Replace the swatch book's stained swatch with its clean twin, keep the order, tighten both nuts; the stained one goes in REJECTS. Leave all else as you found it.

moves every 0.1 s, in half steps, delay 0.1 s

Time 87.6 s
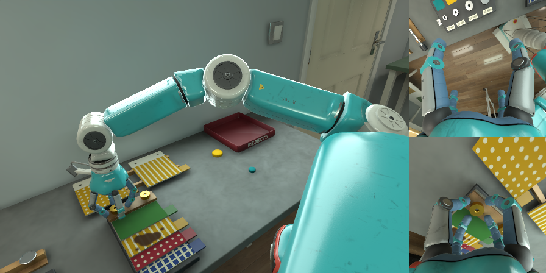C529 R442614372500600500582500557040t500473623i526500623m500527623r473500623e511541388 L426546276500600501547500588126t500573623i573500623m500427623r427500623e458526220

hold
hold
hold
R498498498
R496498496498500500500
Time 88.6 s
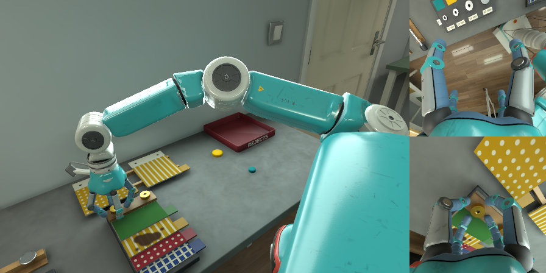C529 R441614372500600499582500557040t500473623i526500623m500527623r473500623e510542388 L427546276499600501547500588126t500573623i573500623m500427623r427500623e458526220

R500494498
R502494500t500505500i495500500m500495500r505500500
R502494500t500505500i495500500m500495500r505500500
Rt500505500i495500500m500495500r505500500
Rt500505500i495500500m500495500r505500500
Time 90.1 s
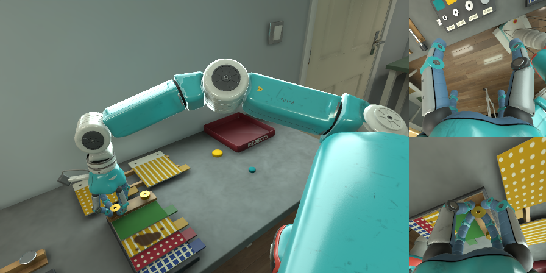C529 R441614372500600500546500589020t500485622i517500623m500518623r484500623e510544389 L426546276500600501547500588126t500573623i573500623m500427623r427500623e458526220

R502500500500394500500
R500500500500394502500
R500500500500392502500e500508508
R500500500502392500500
R500500498502392500500
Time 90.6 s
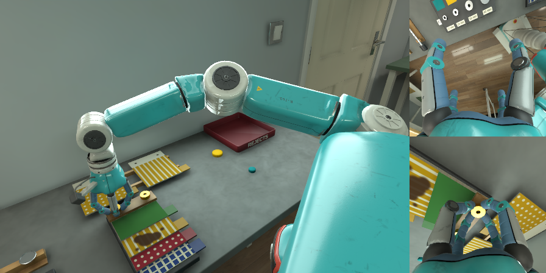C529 R442613372500600500450500587020t500485622i517500623m500517623r484500623e510546392 L427546276500600501547500588126t500573623i573500623m500427623r427500623e458526220

R500500498500392500500
R500498498500392500500e500508504
R500498498500392500500
R500498498500392502500
R500498498500392502500e500508506
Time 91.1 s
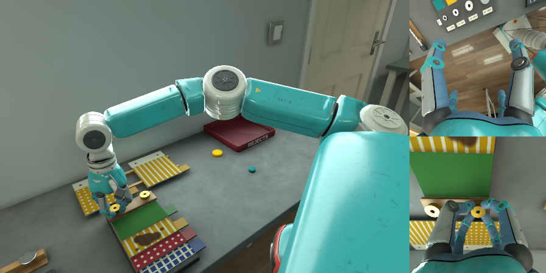C529 R441613372500600500400500493019t500485622i517500623m500517623r484500623e510549394 L426546276499600501547500588126t500573623i573500623m500427623r427500623e458526220

R500498498500392500500
R500498496500392500500
R502500496500392500500e502508504
R502500498500392502500
R502498496502392502500
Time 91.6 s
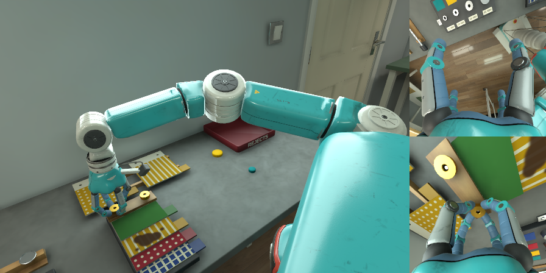C529 R441613372500600500445500416019t500484622i516500623m500517623r484500623e510551395 L426546276500600501547500588126t500573623i573500623m500427623r427500623e458526220

R502500496502392500500
R502500496500392500500e498508500
R502500498500392500500
R504500498500392500500
R504500498500392500500e500508504
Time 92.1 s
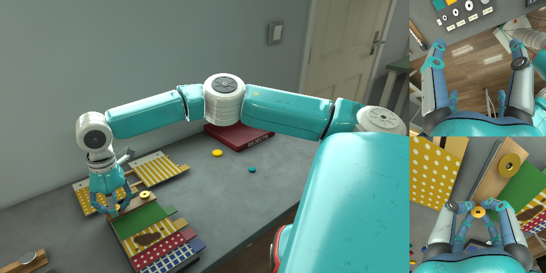C529 R441613372500600500552500414019t500484622i516500623m500517623r484500623e510554396 L426546276500600501547500588126t500573623i573500623m500427623r427500623e458526220

R504500498500394500500
R504500498502392500500
R504500498502392500500e500506500
R504500498500400500500
R504500498500438500500
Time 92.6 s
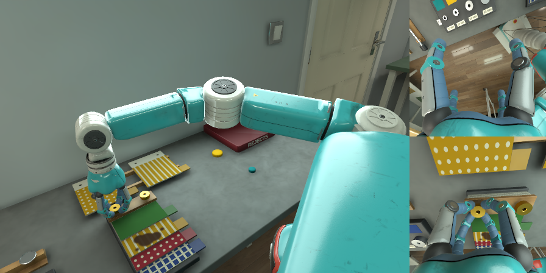C529 R441613372500600500599500488019t500484623i517500623m500517623r484500623e509555396 L426546276500600501547500588126t500573623i573500623m500427623r427500623e458526220

R504500500500478500500
hold
hold
R502496500500500500500
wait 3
R502498500500510500500t500513494i481500490m500481490r519500490
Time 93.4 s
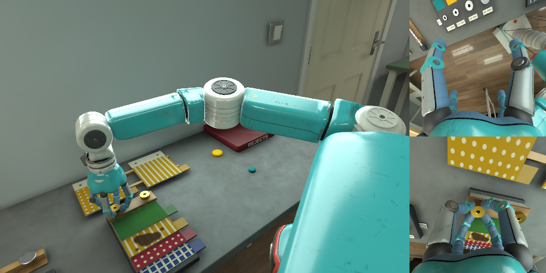C529 R441613372500600500600500507019t500484623i517500623m500517623r484500623e510556396 L426546276500600501547500588126t500573623i573500623m500427623r427500623e458526220

R504500498500524500500t500505498i492500497m500492497r508500497
R504500498500558500500t500499500i501500500m500501500r499500500
R502500500498590498500t500498500i502500500m500502500r498500500
R502500500498604498500t500498500i502500500m500503500r497500500e500494496 Le500500500
R502500498500606500500t500498500i502500500m500503500r497500500
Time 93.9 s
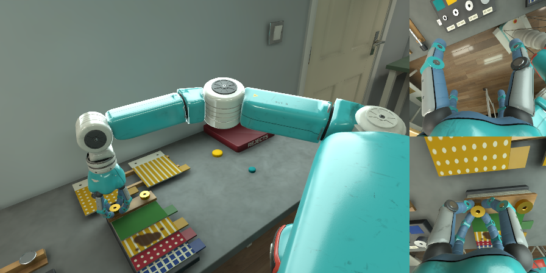C529 R441614372500600499590500457024t500481623i519500623m500519623r481500623e509555396 L426546276500600501547500588126t500573623i573500623m500427623r427500623e458526220

R502498498500606500500i502500500m500502500
R502498500500606500500i502500500
R502498500500608500500i502500500e500490496
R502496498498608500500i502500500
R502496498498606500500t500500499i502500500
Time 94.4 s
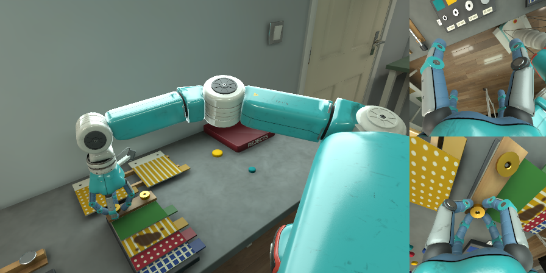C529 R441614372500600500521500402029t500480623i520500623m500522623r479500623e510554396 L426546276500600501547500588126t500573623i573500623m500427623r427500623e458526220

R502498500500606500500t500499500i501500500r499500500
R500498500500606500500e498490492
R500496500498606500500
R502496500498606500500t500499500
R502498500500608500500
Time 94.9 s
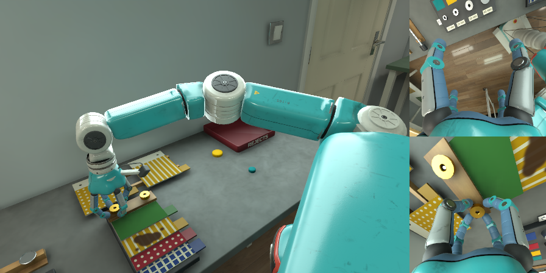C529 R441614372500600500429500430029t500479623i522500623m500521623r479500623e510552395 L426546276500600501547500588126t500573623i573500623m500427623r427500623e458526220

R502498500500608498500e500488490
R502498498498606500500
R502496498500606500500
R502498500500606500500
R502498498498606500500e500488494
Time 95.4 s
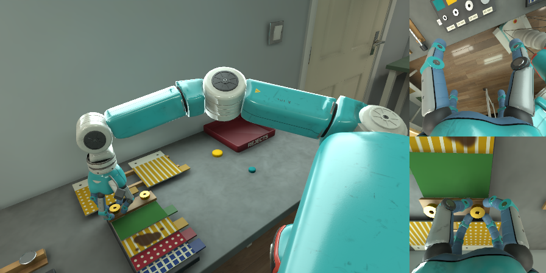C529 R441614372500600500403500524030t500478623i522500623m500521623r478500623e510550394 L426546276500600501547500588126t500573623i573500623m500427623r427500623e458526220

R502496498498606500500
R502496500500606500500
R502498500500606500500
R502498500500608500500e500490492
R502496498498606500500
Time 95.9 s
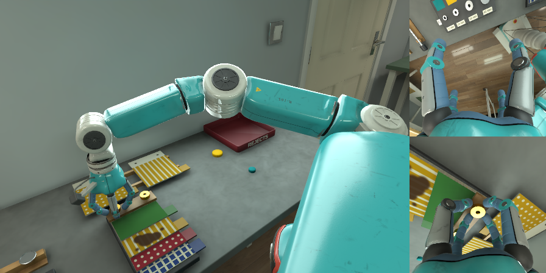C529 R441614372500600500468500595030t500478623i522500623m500521623r478500623e510547392 L426546276500600501547500588126t500573623i573500623m500427623r427500623e458526220

R500496498498606500500m500501500
R500498500500606500500e500490488
R502498500500606500500
R502496498500600500500
R502496500500562500500
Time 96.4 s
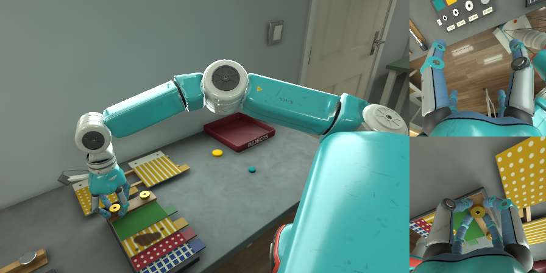C529 R441614372500600500563500578030t500478623i522500623m500522623r478500623e510544390 L426546276500600501547500588126t500573623i573500623m500427623r427500623e458526220

R502498500500522500500
hold
hold
hold
hold
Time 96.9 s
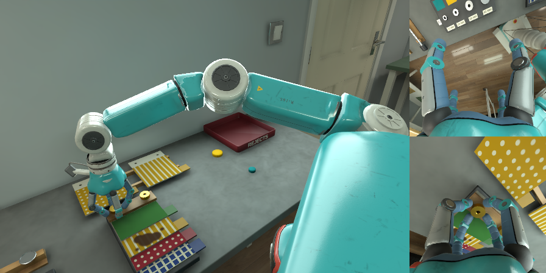C529 R441614372500600500582500557030t500478623i522500623m500522623r478500623e510544389 L426546276500600501547500588126t500573623i573500623m500427623r427500623e458526220

R502496500
R502494500
hold
hold
hold
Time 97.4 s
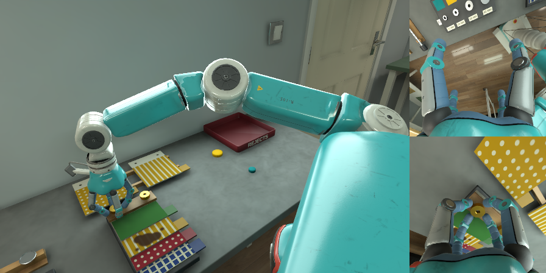C529 R441613372500600500582500557030t500478623i522500623m500522623r478500623e510544390 L426546276500600501547500588126t500573623i573500623m500427623r427500623e458526220

R502496498500498500500t500505500i496500500m500496500r505500500
R502494498500494500500
R502494500500482500500i495500500m500496500
R502496500500464500500t500505500i495500500m500495500r505500500e502498500
R502498500500436500500t500500499i497500500r505500500
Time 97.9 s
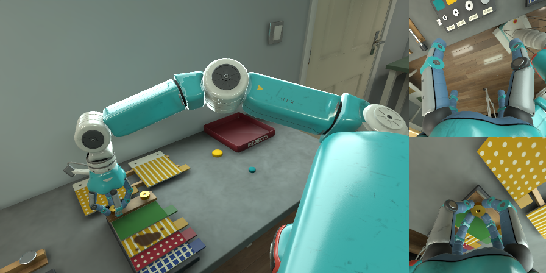C529 R441613372500600500578500563023t500482623i519500623m500519623r482500623e510544390 L426546276500600501547500588126t500573623i573500623m500427623r427500623e458526220

R502496498500410502500i500500499m500495500r501500500
R502498500500398502500t500506497i492500496m500493496r507500496
R502498500502394500500t500511496i484500493m500487493r513500493e500506504
R502496498502394500500t500511496i484500493m500487493r514500493
R502496498500396500500
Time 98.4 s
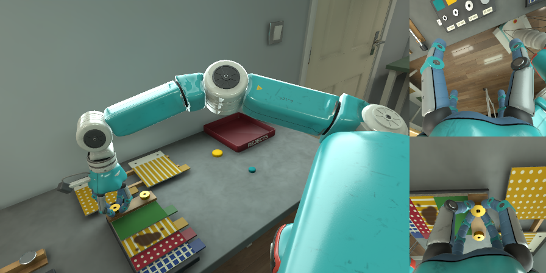C529 R442613372500600500498500600019t500484623i517500623m500517623r484500623e510546392 L426546276500600501547500588126t500573623i573500623m500427623r427500623e458526220

R502496498500396500500m500486493
R502496498502394500500i484500492r514500493e500510504
R502496498500394500500t500511495m500485492r515500492
R502496498500394500500t500512494i482500490m500483491r517500491
R502496500500394502500i481500490m500482490r518500490e498504504
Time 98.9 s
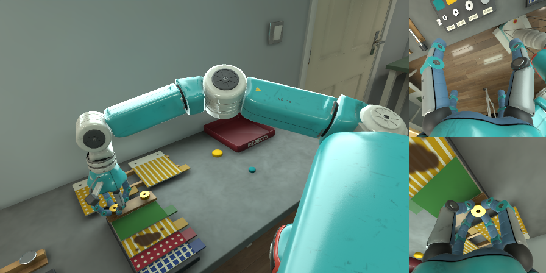C529 R441613372500600500421500561019t500484623i517500623m500517623r485500623e510549394 L426546276500600501547500588126t500573623i573500623m500427623r427500623e458526220

R502496498502396502500
R502496498502396500500t500512494
R502496498500394500500
R504496500500394500500t500513493i480500489m501481489r519500489e500504504
R504496498502396500500
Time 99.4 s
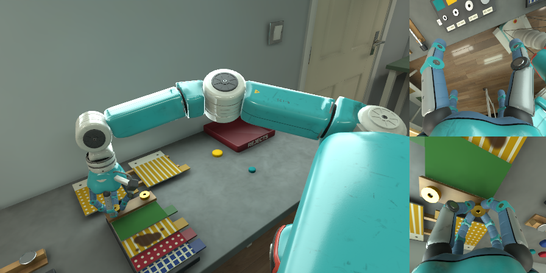C529 R441613372500600499410500457019t500484623i517500623m500516623r485500623e510551395 L426546276500600501547500588126t500573623i573500623m500427623r427500623e458526220

R502496498502396502500
R502496498500394502500
R502496500500394500500e498504500
R502496500500396500500
R502496500502396502500
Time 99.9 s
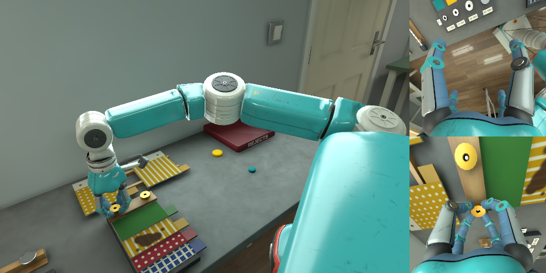C529 R441613372500600500477500403019t500484623i517500623m500516623r485500623e510553396 L426546276500600500547500588126t500573623i573500623m500427623r427500623e458526220

R504496500500394502500
R504496500500394500500e500502502
R502496500502396500500
R502496500502394502500
R502496500500394500500
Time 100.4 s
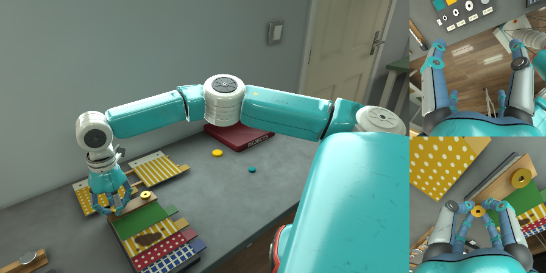C529 R442613372500600500569500428019t500484623i517500623m500516623r485500623e510554396 L426546276500600501547500588126t500573623i573500623m500427623r427500623e458526220

R502496500500396500500e500504500
R502496500500402500500
R502494500500438502500
hold
R500496500
